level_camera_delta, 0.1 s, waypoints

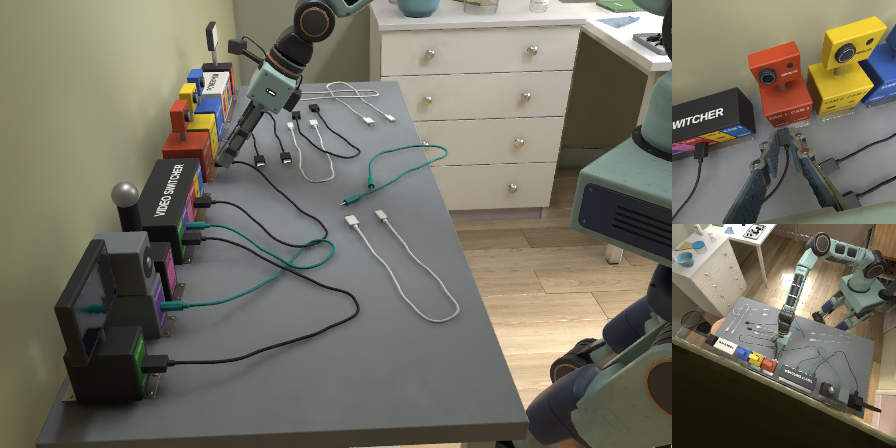R -201 464 1022, -57 82 -2, -3 0 100, 18. Base. Camera 1313, -1 51 86, 100 2 0

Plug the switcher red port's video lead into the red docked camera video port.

R494498502500500500482
